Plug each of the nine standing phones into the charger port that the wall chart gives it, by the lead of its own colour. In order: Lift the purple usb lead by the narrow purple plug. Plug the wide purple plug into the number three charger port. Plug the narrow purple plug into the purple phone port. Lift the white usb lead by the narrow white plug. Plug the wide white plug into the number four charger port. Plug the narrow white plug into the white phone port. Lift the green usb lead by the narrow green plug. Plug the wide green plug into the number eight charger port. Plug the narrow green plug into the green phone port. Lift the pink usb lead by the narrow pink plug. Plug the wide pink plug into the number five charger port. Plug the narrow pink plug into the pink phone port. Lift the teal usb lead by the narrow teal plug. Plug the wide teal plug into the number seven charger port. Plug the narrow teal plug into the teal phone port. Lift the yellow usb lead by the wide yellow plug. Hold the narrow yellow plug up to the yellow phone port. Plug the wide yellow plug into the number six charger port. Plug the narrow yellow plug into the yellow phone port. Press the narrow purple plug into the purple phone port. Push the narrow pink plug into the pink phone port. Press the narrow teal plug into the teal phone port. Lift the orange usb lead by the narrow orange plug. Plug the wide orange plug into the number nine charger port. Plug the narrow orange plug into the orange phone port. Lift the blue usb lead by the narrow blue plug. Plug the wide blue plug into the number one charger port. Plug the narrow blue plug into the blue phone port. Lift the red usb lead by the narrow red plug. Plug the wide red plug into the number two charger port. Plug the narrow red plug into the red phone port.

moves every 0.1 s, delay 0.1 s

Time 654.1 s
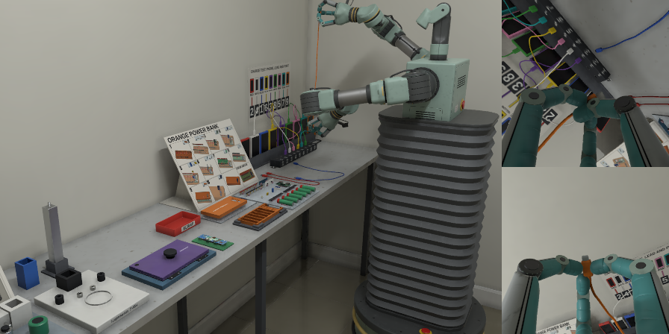C517 R571492796417493555523587545011t500487632i513508633m488503631e652507824 L570622793449565557540576449006t500492620i513501630m487501629e557574706

hold
hold
hold
Lt500499503i477505483m523505484
Lt500500503i478506484m521506485
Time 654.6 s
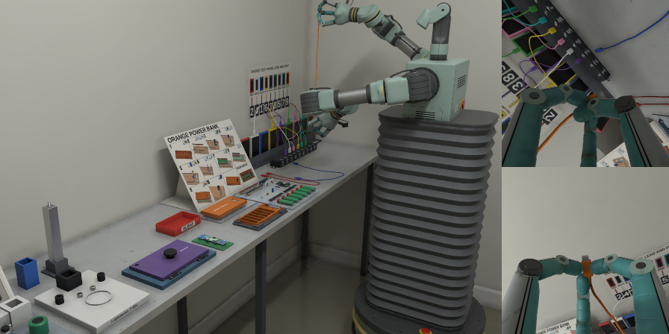C517 R571492796417493555523587545011t500487632i513508633m488503631e652507824 L570622793449565557540576449006t500493620i513501630m487501629e557574706

Lt500512508i489500493m511500493
Lt500526511i503492500m497491500
Lt500529512i510487502m489486502
Lt500528512i511486502m488486502
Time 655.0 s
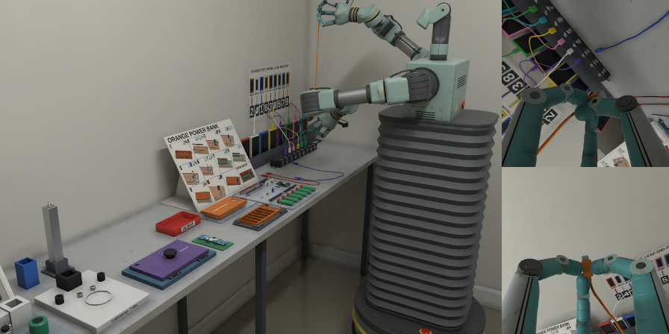C517 R571492796417493555523587545011t500488632i513508633m488503631e652507824 L570622793449565557540576449005t500504625i514498631m486498630e557574706

Lt500520504i510488502m490489502
Lt500508500i504495501m497495501
Lt500502499i500499500
Lt500498499m501501500
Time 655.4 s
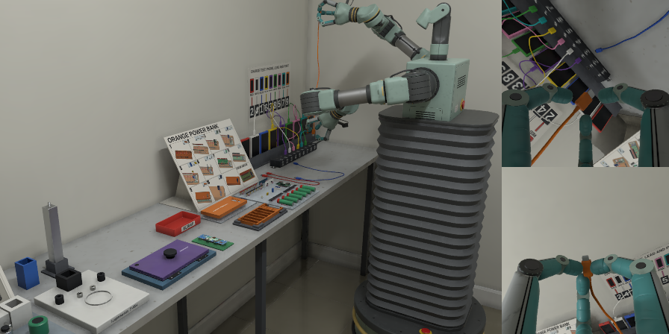C517 R571492796417493555523587545011t500488632i513508633m488503631e652507824 L570622793449565557540576449040t500528633i524486633m476486632e557574706

Lm501501500
hold
hold
hold
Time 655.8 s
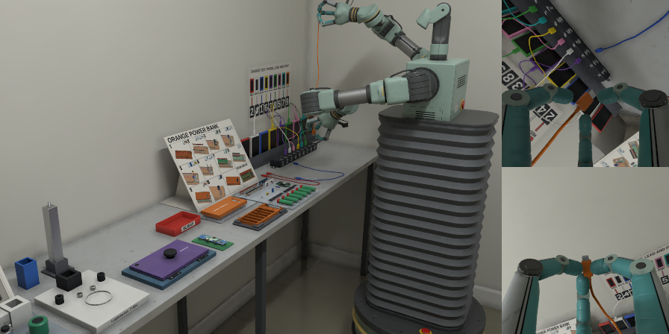C517 R571492796417493555523587545011t500488632i513508633m488503631e652507824 L570622793449565557540576449036t500526632i523487632m477487632e557574706

hold
hold
hold
hold
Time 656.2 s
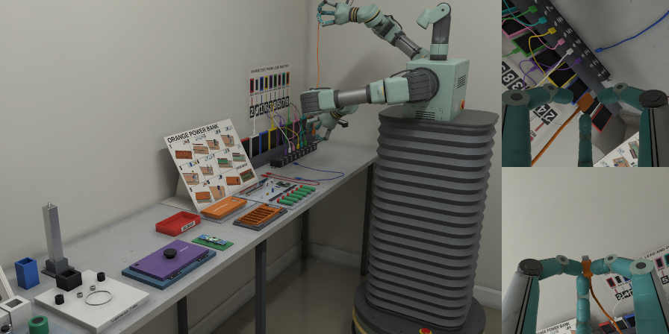C517 R571492796417493555523587545011t500488632i513508633m488503631e652507824 L570622793449565557540576449036t500526632i523487632m477487632e557574706

hold
hold
hold
hold
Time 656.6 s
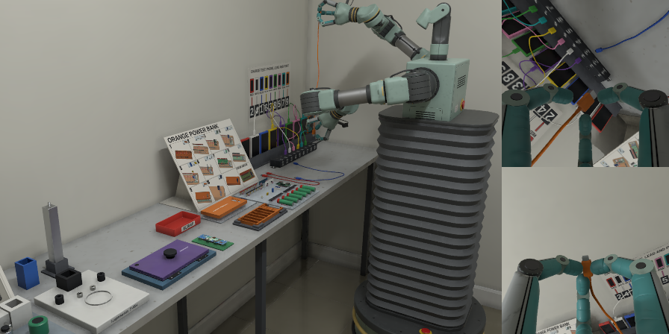C517 R571492796417493555523587545011t500488632i513508633m488503631e652507824 L570622793449565557540576449036t500526632i523487632m477487632e557574706

L502499499500494500500i499500500
L502500499499489501500t500496498i494503497m506503497
L502500500499489501500t500497500i497501500m502501500
L502499500t500496501i496502501m504502501
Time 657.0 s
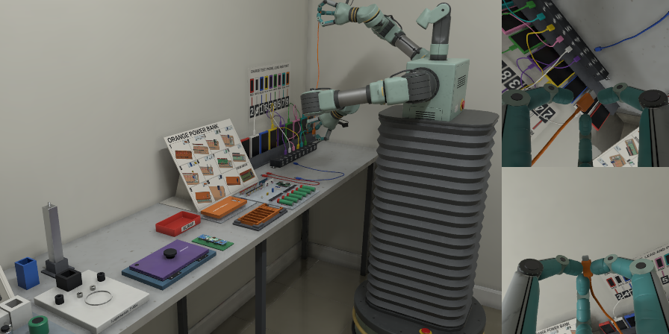C517 R571492796417493555523587545011t500488632i513508633m488503631e652507824 L570623793445565552543576451032t500525632i520488631m480488631e559575710

Li498502502m502502502
Lt500497501i497502501m503502501
Lt500496500m503502500
Lt500494496i491505494m509505494
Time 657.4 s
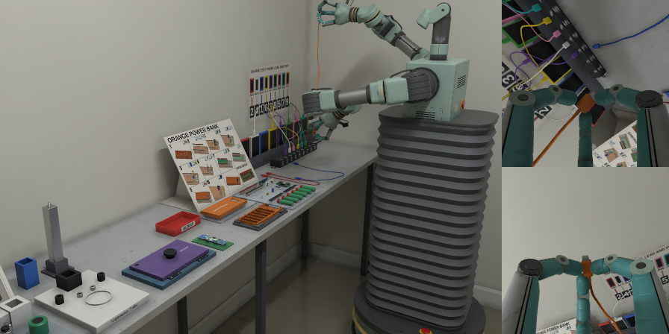C517 R571492796417493555523587545011t500488632i513508633m488503631e652507824 L570623793443565550545576453025t500521633i517490633m482490633e559575711

L501499499t500498500i499500500m501501500
Lt500497498i494503497m506503497
Lt500501502i502498502m498498502
Lt500501501m498498502
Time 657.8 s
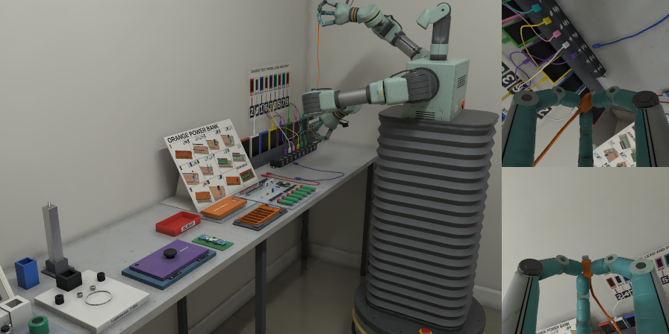C517 R571492796417493555523587545011t500488632i513508633m488503631e652507824 L570623793443565550545576453017t500517631i514492632m486493631e559575711

Li503497502m497497502
Lm499498501
Li500499500m500499500
Li499501500m501500500
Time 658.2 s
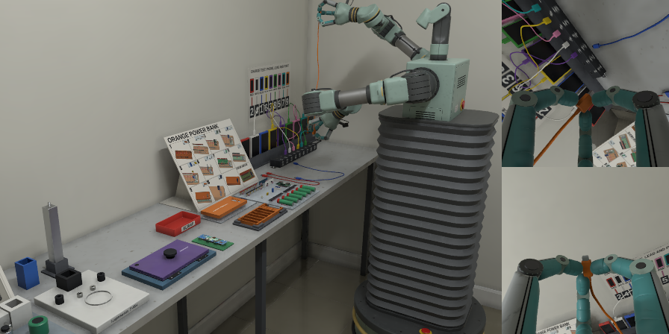C517 R571492796417493555523587545011t500488632i513508633m488503631e652507824 L570623793443565550545576453022t500518633i517490633m483490633e559575711

hold
hold
hold
hold
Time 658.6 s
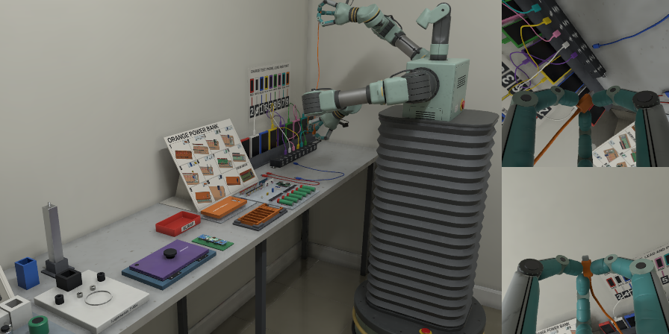C517 R571492796417493555523587545011t500488632i513508633m488503631e652507824 L570623793443565550545576453021t500519633i516491633m484490633e559575711

hold
L500499500
hold
hold
hold
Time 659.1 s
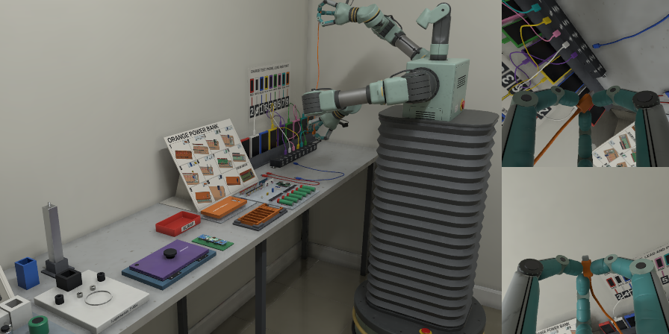C517 R571492796417493555523587545011t500488632i513508633m488503631e652507824 L570623793443565550545576453021t500519633i516491633m484490633e559575711

Lt500496500i496502500m504503500
Lt500495500i495503500m505503500
Lt500495500
Lt500496500i500500499m500500499
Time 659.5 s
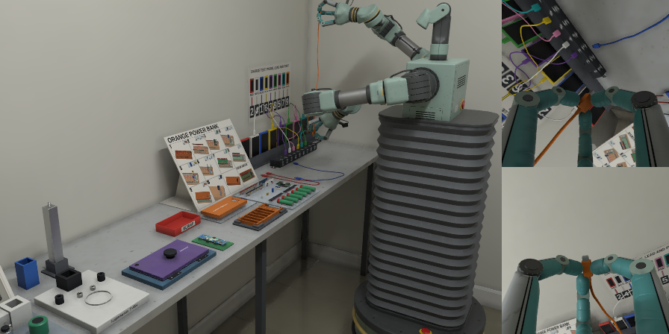C517 R571492796417493555523587545011t500488632i513508633m488503631e652507824 L570623793443565550545576453015t500515633i514492634m486492634e559575711

Lt500496500
Lt500495500
Lt500495500
Lt500495499
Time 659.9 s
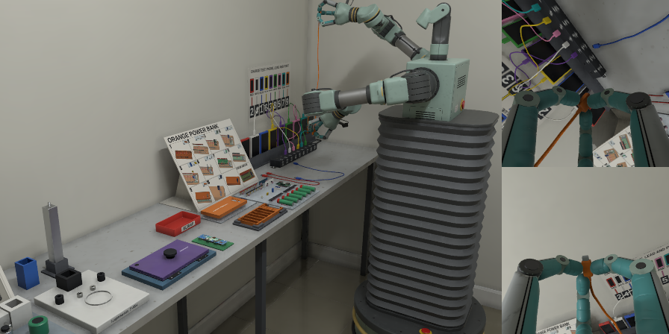C517 R571492796417493555523587545011t500488632i513508633m488503631e652507824 L570623793443565550545576453014t500510633i515492633m485492633e559575711

Lt500497498i495502497m505502497
Lt500492493i486508490m514508490
Lt500487488i478512481m522512481
Lt500485487i477513479m523513479
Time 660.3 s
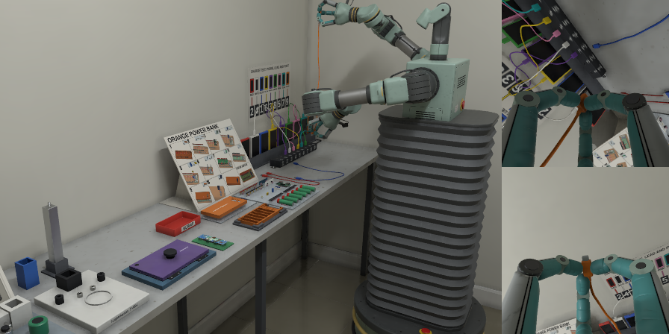C517 R571492796417493555523587545011t500488632i513508633m488503631e652507824 L570623793443565550545576453010t500507632i514493632m486493632e559575711

hold
hold
Lm523512480
R503501505497502501500 L496496494499504500500
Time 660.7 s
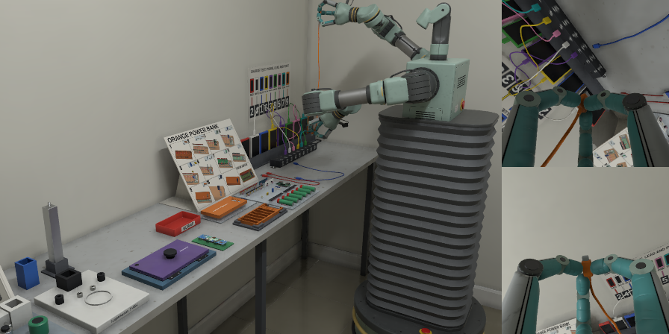C517 R571492796417493555523587545011t500488632i513508633m488503631e652507824 L570623793443565550545576453010t500507632i514493632m486493632e559575711

R507505517491504501500 L486492486497510501500e486484473
R512512533483509503500 L472484475494519503500
R516520546475513505500 L460475465491528506500
R518528553470516508500 L455466459490534510500
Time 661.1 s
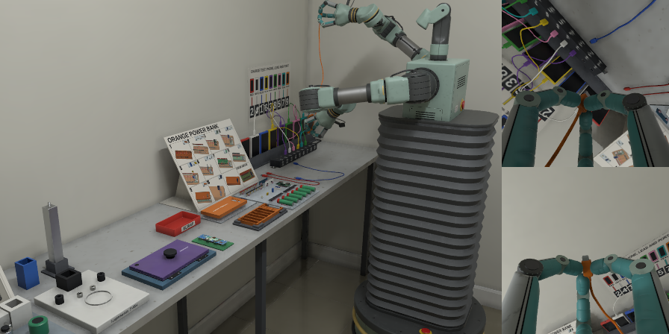C517 R574496806422501563523594527011t500488632i513508633m488503631e655509828 L562619787451567556532573440010t500507632i514493632m486493632e553568696

R518536555468518510500t500507495i487492492m511498494 L455459458491537514500
R518542552467519513500t500508494i486491490m512497492 L458453461492538517500e497449421
R516549547467520515500t500509493i484490489m514496491 L462446467492537522500e504445434
R515555542467521517500 L466438472493534526500
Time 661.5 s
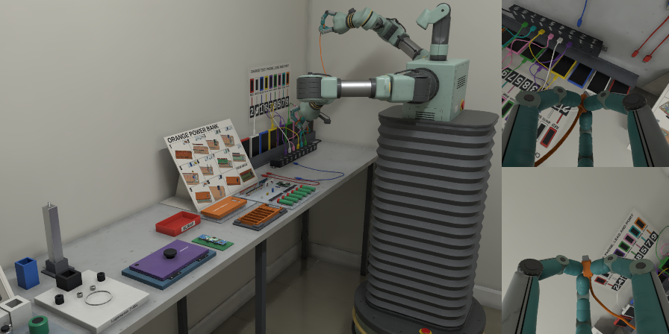C517 R580511825436518575509598485010t500488632i513508633m488503631e662512834 L546604773465565567488568428009t500507632i514493632m486493632e550551667

R513562538468522518500 L471432477495531530500i476511479
R511568533470521518500 L474428480498527534500
R509572527473521519500 L479426483500524537500
R507573521475520520500e494529511 L484425486501520540500
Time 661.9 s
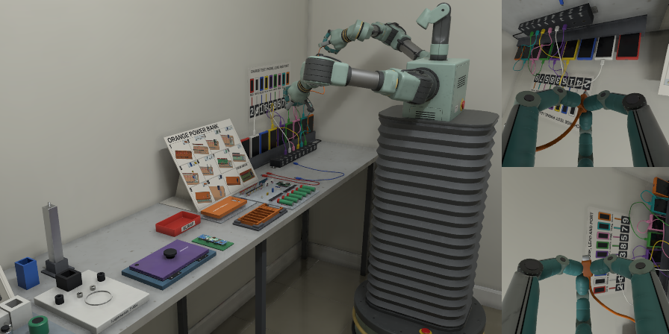C517 R584535837450533580480585452010t500488632i513508633m489502631e664518839 L536579766467555577441551438009t500506632i514493632m486492632e554537651

R505573513477519522500e491532510 L490425491500517541500
R503572506479517524500e489535509 L496426496499513543500
R501570498480515525500e486536506 L503427502498509543500
R499568492480514526500e484537504 L509428507498505544500
